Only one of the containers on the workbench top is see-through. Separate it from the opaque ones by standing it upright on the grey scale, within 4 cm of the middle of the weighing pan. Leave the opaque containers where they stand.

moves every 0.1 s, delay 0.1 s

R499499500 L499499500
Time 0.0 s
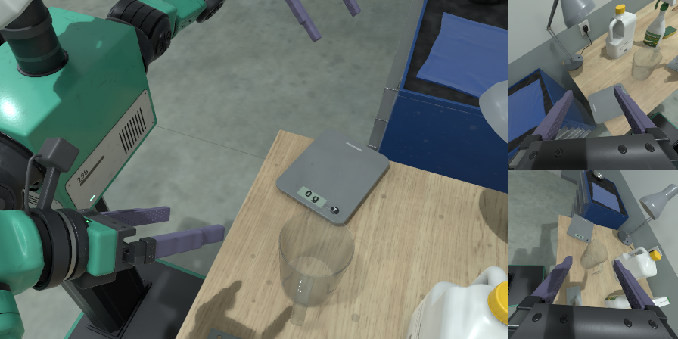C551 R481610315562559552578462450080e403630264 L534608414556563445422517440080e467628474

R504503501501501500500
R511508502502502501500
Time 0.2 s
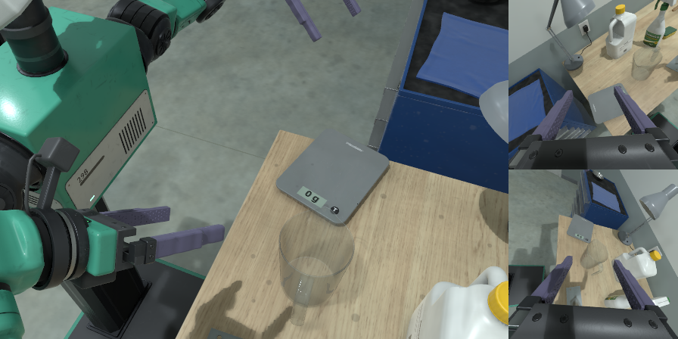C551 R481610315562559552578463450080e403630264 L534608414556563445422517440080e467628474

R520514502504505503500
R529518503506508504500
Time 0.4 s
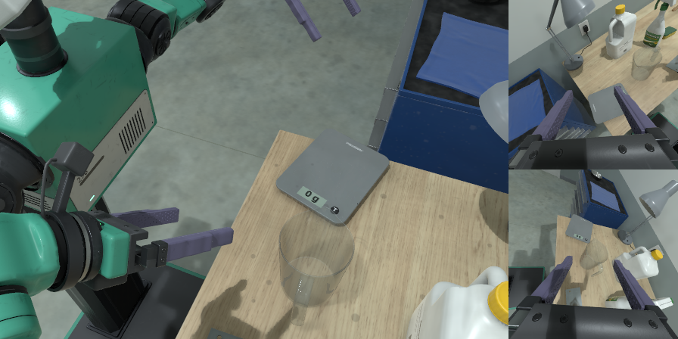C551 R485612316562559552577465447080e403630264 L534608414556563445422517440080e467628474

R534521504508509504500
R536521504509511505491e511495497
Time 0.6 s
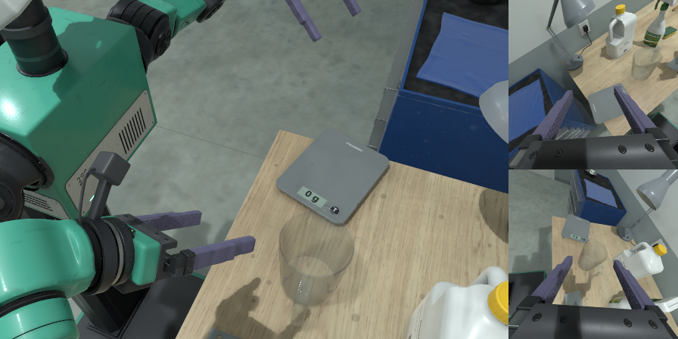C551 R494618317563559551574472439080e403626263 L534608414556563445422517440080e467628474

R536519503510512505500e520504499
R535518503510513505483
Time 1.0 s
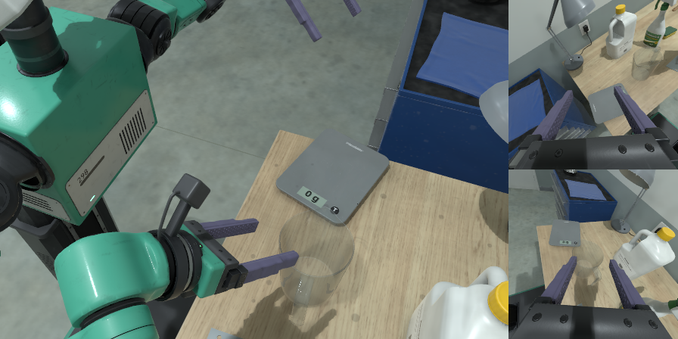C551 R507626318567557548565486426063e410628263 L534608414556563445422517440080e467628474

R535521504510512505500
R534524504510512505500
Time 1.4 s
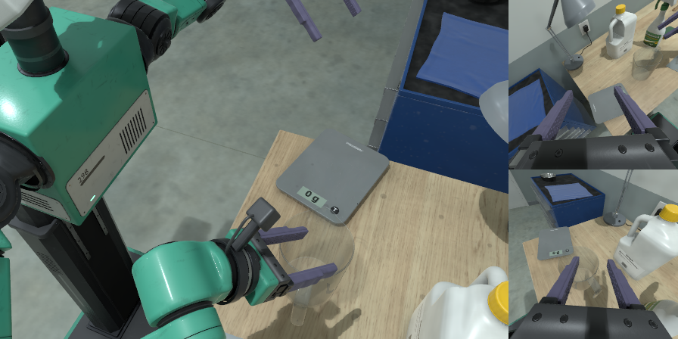C551 R523636320569557545553503415054e422634266 L534608414556563445422517440080e467628474

R515521501503505502500
R508517501
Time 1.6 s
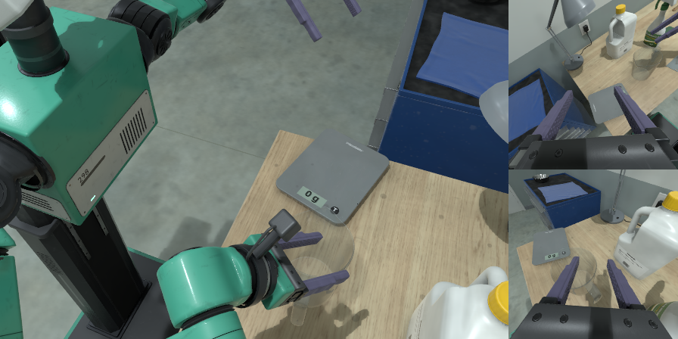C551 R527641321570557544549507413054e425637268 L534608414556563445422517440080e467628474

R503511501
hold
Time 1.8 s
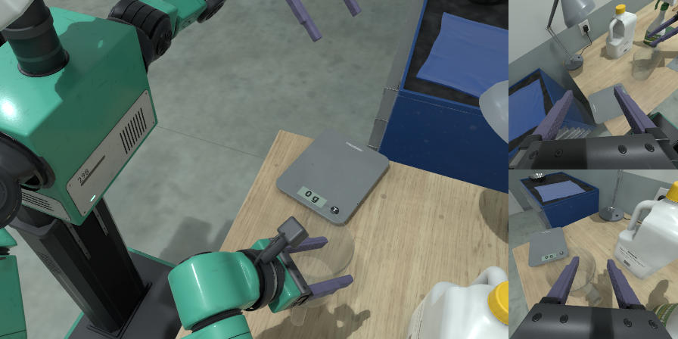C551 R529644321570557543548508412054e426638269 L534608414556563445422517440080e467628474

hold
hold
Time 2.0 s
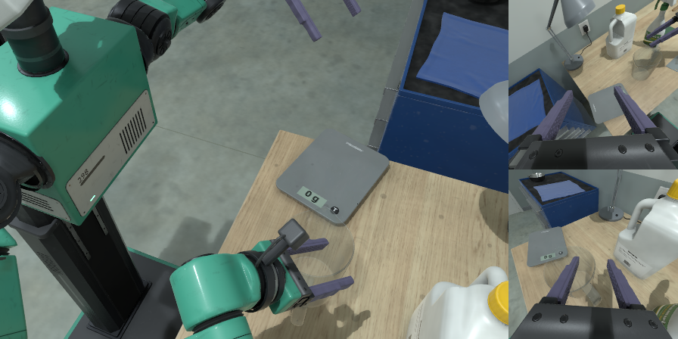C551 R529645321570557543548507412054e426639269 L534608414555563445422516440080e467628474

hold
hold
R498498499
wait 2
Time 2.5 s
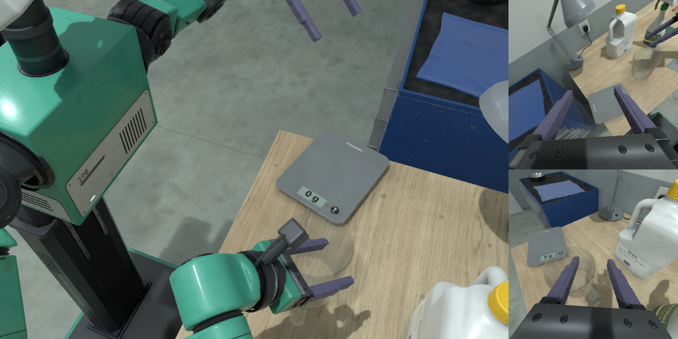C551 R529645321570557543548507412054e426639269 L534608414555563445422516440080e467628474

R499501500
R503508503
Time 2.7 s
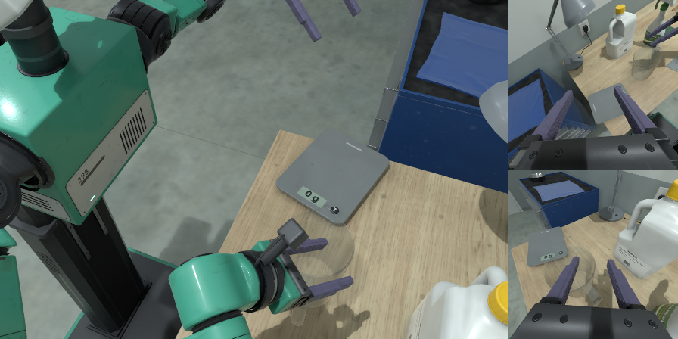C551 R529644321570557543548507412054e426639269 L534608414555563445422516440080e467628474

R509516506
R511522507
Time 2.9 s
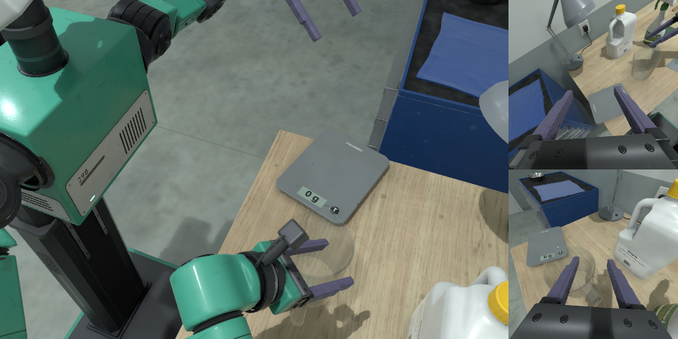C551 R529646321570557543548507412054e426639269 L534608414556563445422517440080e467628474

R510526506
R507523505
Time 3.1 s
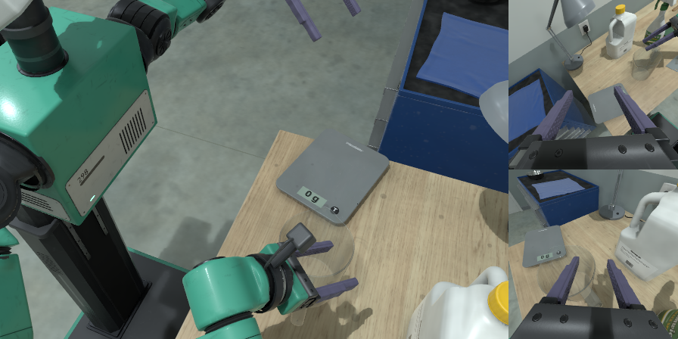C551 R533652323570557543548508412054e428642271 L534608414555563445422517440080e467628474

R504517502
R500509501
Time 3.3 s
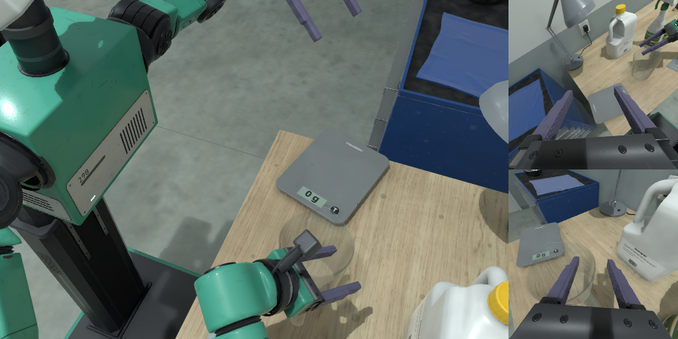C551 R535657324570557543548507412054e428644272 L534608414555563445422516440080e467628474

R499503500
hold
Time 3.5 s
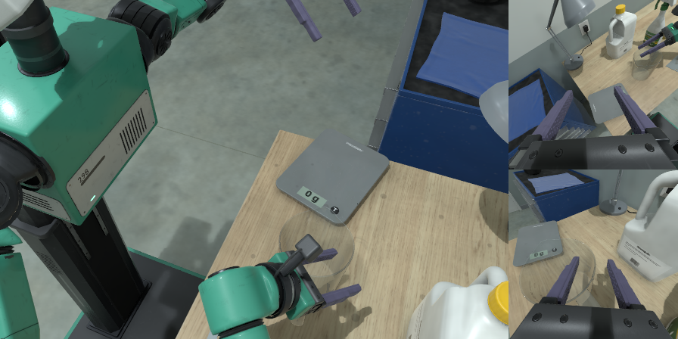C551 R535659324570557543548508412054e428644273 L534608414555563445422517440080e467628474

R499499499500500500460
R499499499500500500460
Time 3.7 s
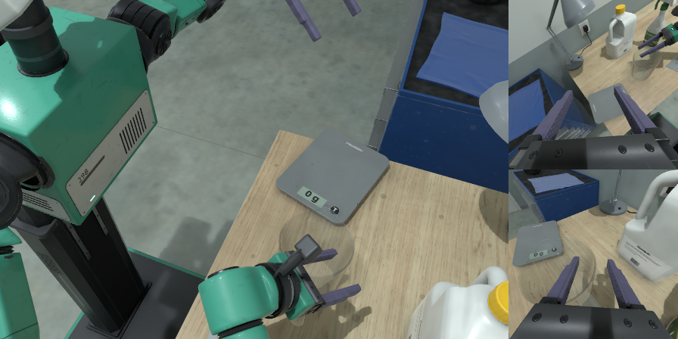C551 R535659324570557543548507412054e428644273 L534608414556563445422517440080e467628474

R499499500500500499460
R499499500500500499464
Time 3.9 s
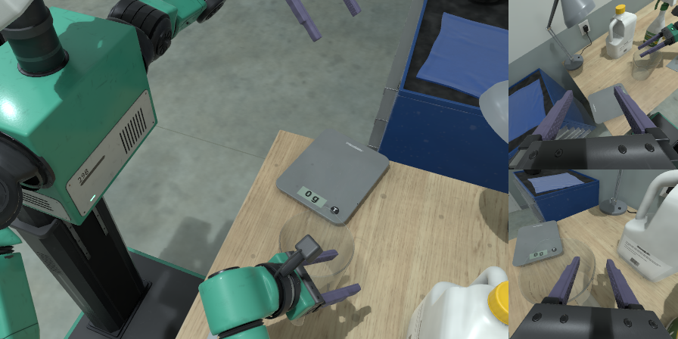C551 R535659324570557543548508412036e428644273 L534608414555563445422516440080e467628474

hold
hold
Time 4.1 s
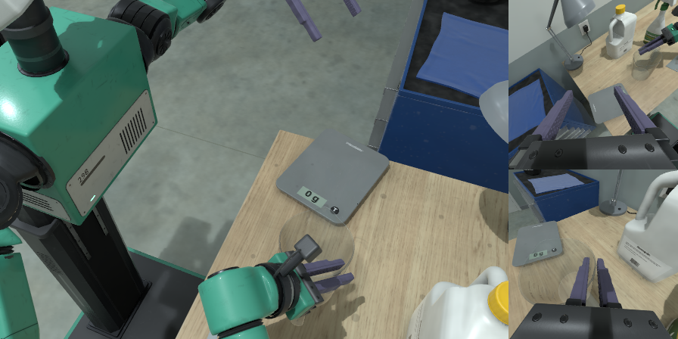C551 R535659324570556543548507412014e428644273 L534608414555563445422516440080e467628474

hold
hold
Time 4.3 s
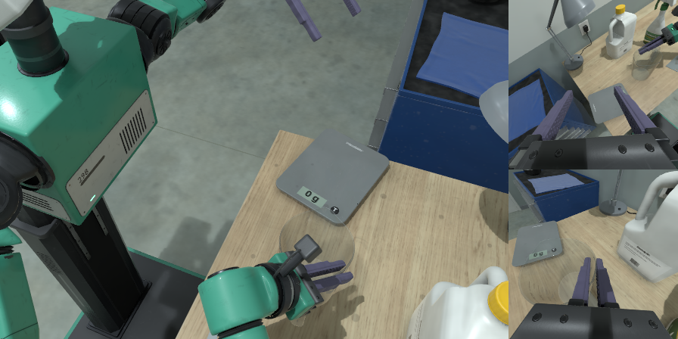C551 R535659324570556543548507412010e428644273 L534608414555563445422516440080e467628474

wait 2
R499492500
R499484501
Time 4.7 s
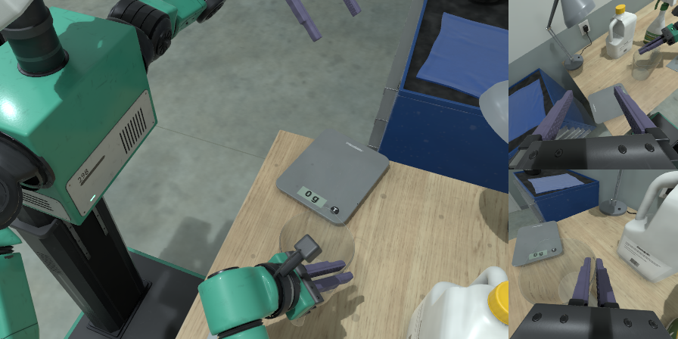C551 R535659324570557543548507412010e428644273 L534608414555563445422516440080e467628474

R500475503
R500472506
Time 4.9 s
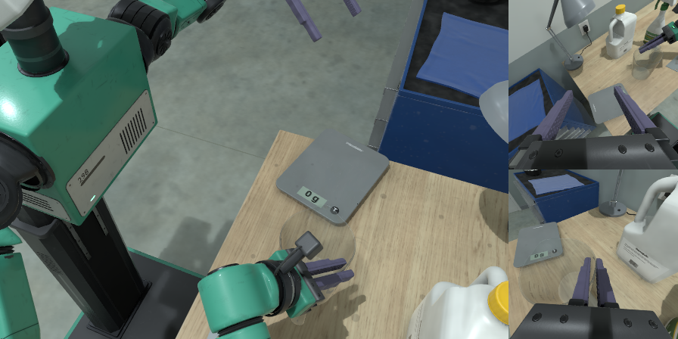C551 R535655325570557543548507412010e430643272 L534608414555563445422516440080e467628474

R501474509
R502480511
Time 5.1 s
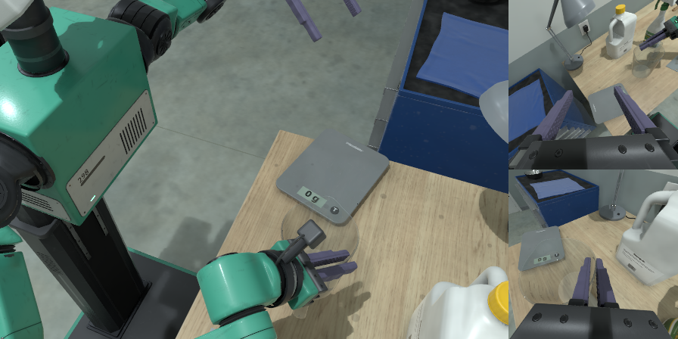C551 R535649326570557543548507412010e433641272 L534608414556563445422517440080e467628474

R501488507
hold
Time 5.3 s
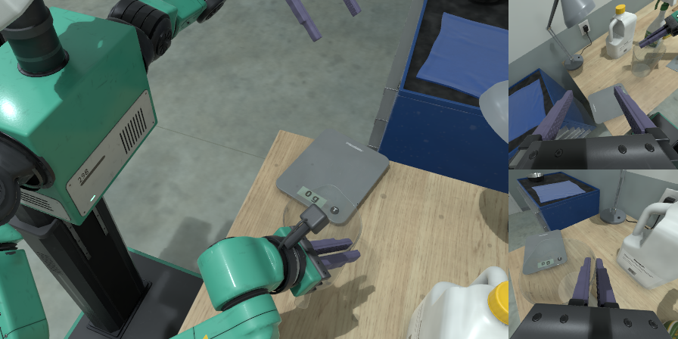C551 R536646328570557543548507412010e434640273 L534608414556563445422517440080e467628474

hold
hold
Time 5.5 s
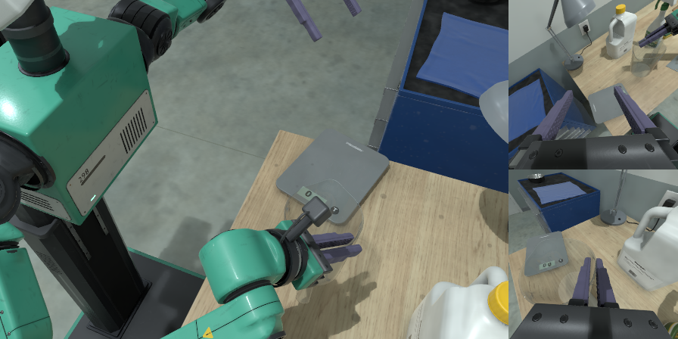C551 R536645329570557543548507412010e435640273 L534608414555563445422516440080e467628474

R501496509
R505494520
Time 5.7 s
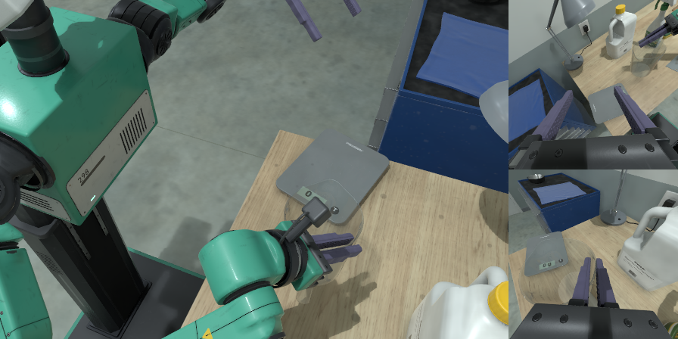C551 R536645329571557543548507412010e436640273 L534608414555563445422517440080e467628474

R509492532
R512493540
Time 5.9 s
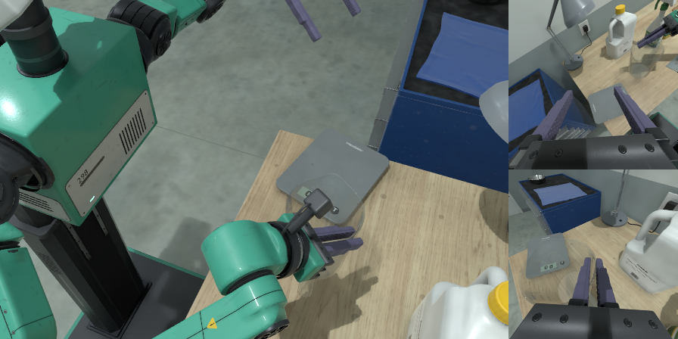C551 R537644332571556543548507412010e438640274 L534608413556563445422517440080e467628474

R513494545
R514495547
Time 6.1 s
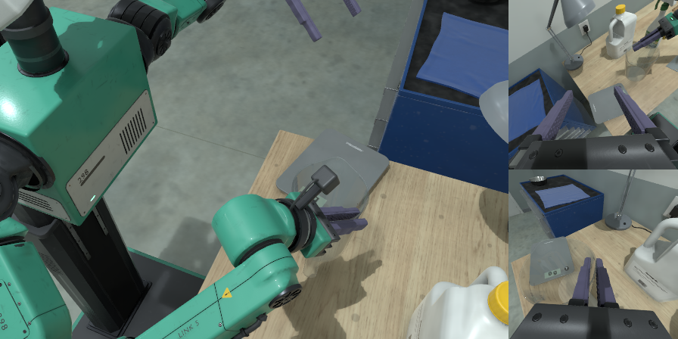C551 R540643341570557543548507412010e444639278 L534608414556563445422517440080e467628474

R513497548
R513499548
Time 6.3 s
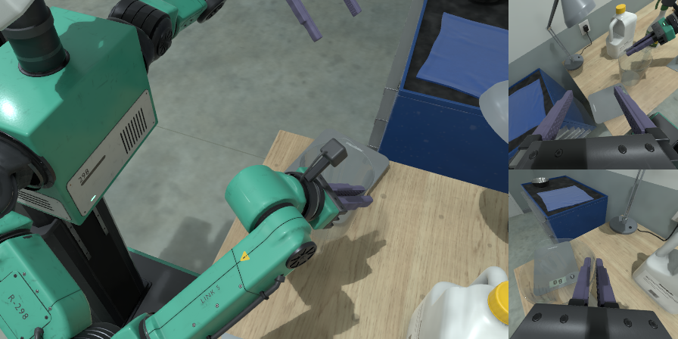C551 R544642351571557543548507412010e451639283 L534608414556563445422517440080e467628474

R513501548
R514503547
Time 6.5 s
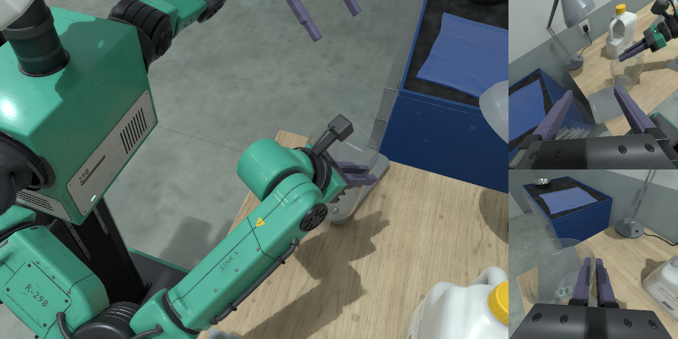C551 R547642362571557543548507412010e457638290 L534608414556563445422517440080e467628474

R513506546501499500500
R512510543
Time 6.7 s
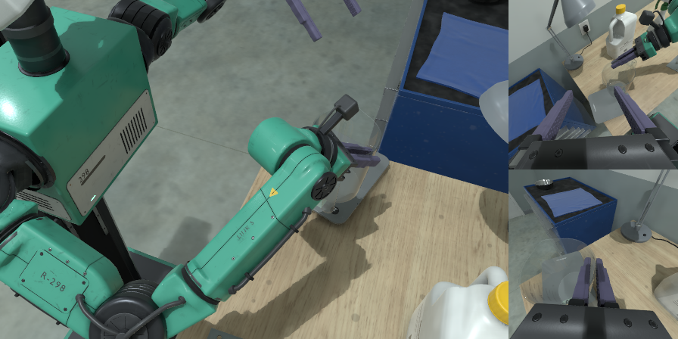C551 R551643375570557543548507412010e464636301 L534608414556563445422517440080e467628474

R509513535
R506516526
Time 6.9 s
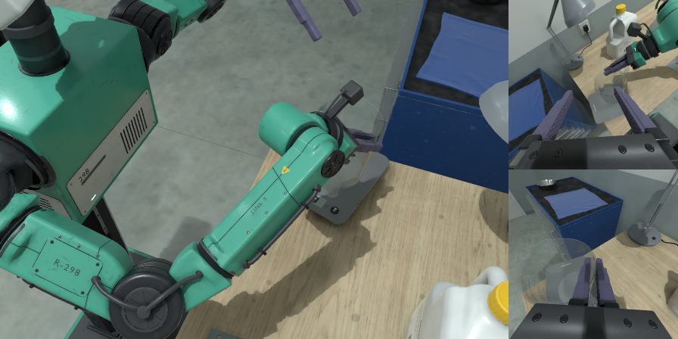C551 R553645382570557543548507413010e466636304 L534608414556563445422516440080e467628474

R503517515
R501515507
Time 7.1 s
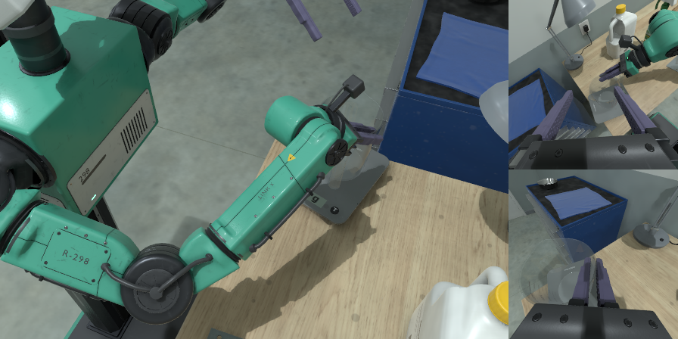C551 R555649388570557543548507413010e467636309 L534608414556563445422516440080e467628474

R499511502
R498507500 L498499499
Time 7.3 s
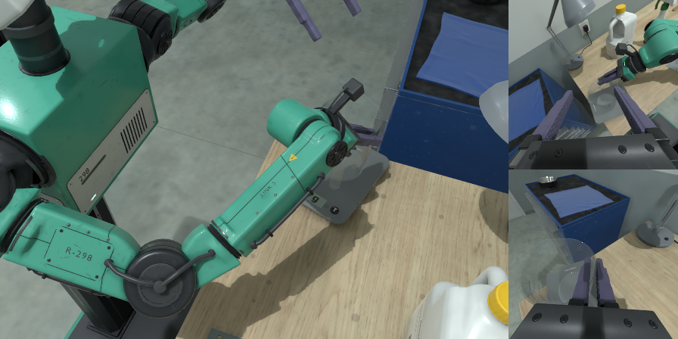C551 R556652390570556544548507413010e467637311 L534608414555563445422516440080e467628474

hold
hold
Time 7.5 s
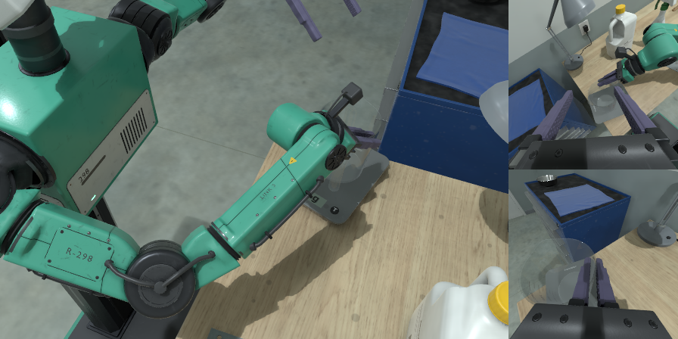C551 R556654390570556544548507413010e467638311 L534608414555563445422516440080e467628474

hold
hold
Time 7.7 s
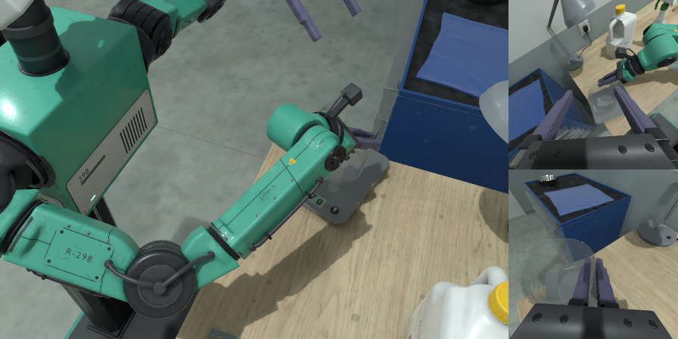C551 R556654390570556544548507413010e467638311 L534608414556563445422517440080e467628474

R499500499500500500523
hold
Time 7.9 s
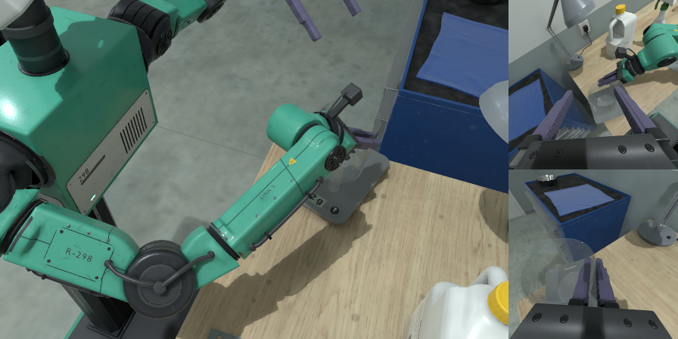C551 R556654390570556544548507413010e467638311 L534608414555563445422516440080e467628474

hold
hold
